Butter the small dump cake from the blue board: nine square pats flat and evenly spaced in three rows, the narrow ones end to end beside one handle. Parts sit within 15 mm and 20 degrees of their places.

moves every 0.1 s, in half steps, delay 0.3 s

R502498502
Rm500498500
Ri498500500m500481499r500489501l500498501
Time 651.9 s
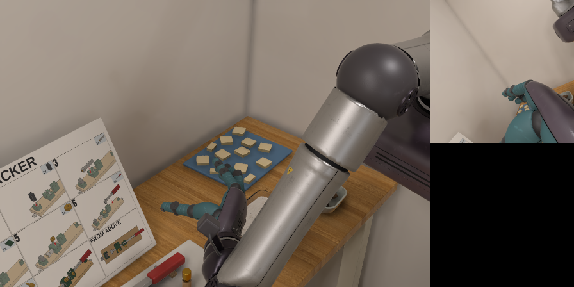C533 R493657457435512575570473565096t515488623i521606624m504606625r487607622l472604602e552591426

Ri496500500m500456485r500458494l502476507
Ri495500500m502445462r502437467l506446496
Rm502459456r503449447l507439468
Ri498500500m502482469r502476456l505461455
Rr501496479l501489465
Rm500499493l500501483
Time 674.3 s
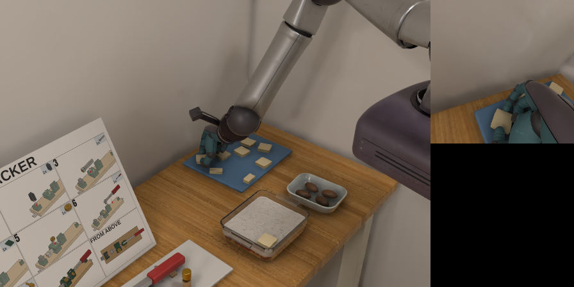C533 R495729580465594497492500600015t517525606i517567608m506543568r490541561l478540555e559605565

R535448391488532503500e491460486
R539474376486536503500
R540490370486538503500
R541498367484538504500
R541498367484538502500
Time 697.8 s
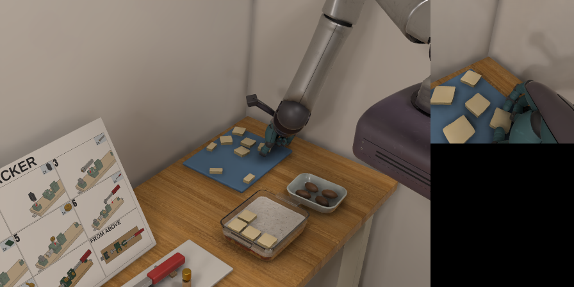C533 R537731597468594510531500595015t517525607i517568608m506543575r490540566l479539559e578602574

Rm500500497l500500497
Rm500500497r500500497
R502498500r500501498l500501498
Rm500501498
Rr499501499
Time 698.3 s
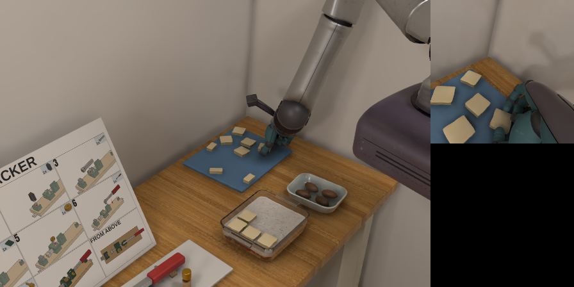C533 R537731597468594510531500595015t517525607i517567608m506543571r490540563l479539557e578602574

R502490498
R502474498
R502446489500496500500
R500416475498490500500e517420492
R500406449496480499500e522410489
R501420416493470497500
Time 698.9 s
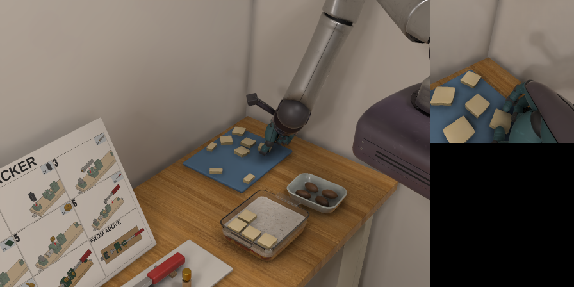C533 R537729597468594510531500595015t517525607i517567608m506544568r490541561l478540555e578600574

R501450389493460495500
R500476377491454496500
R499490373491452496500
R499496373489452498500
R499498371489452498500
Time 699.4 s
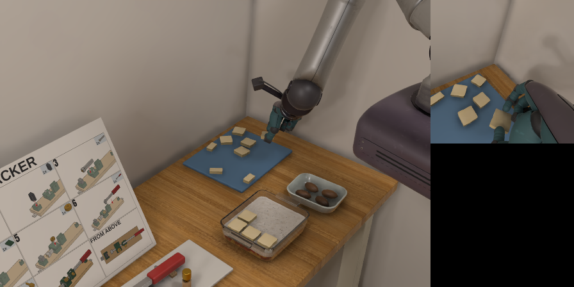C533 R537714584468595502516503599015t517525607i517567608m506544568r490541561l478540555e581584572

R499500371489454496500
R499500371491454496500
R499500371491452496500e472516494
R501498372491452496500
R501498372489452496500
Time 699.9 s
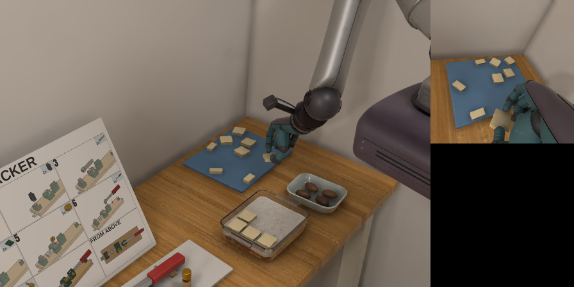C533 R536713557473595485481510598015t517525607i517567608m506544568r490541561l478540555e578583571

R499498373489452496500
R499500371489452496500
R498502375491454496500
R499510381491454496500
R500520403491460498500
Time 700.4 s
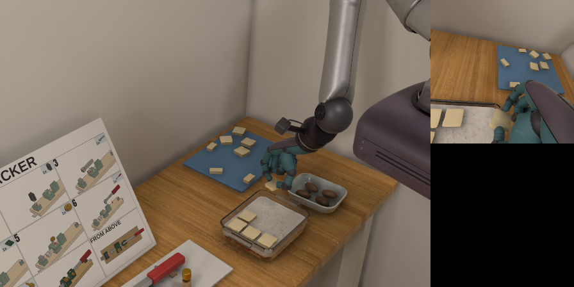C533 R536713529484594471449517584015t517525607i517567608m506544568r490541561l478540555e570586568

R502532438493470497500
R502532473496482499500
R502522491
hold
hold
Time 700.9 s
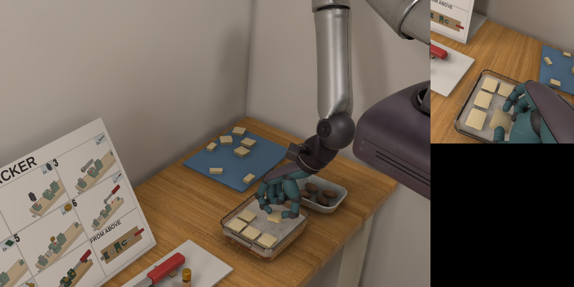C533 R536716506497592462427523564015t517525607i517567608m506544568r490541561l478540555e558593563

hold
R502508500
R502518500
R504522499
R502520500
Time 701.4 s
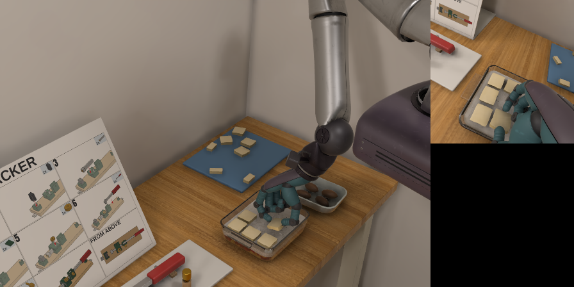C533 R536719505499592461424524560015t517525607i517567608m506544568r490541561l478540555e557595563

R502514502
R502508500
R504504499t500501500i500499500
R502502500t500499500i500501500
R502502500t500496500i500503500
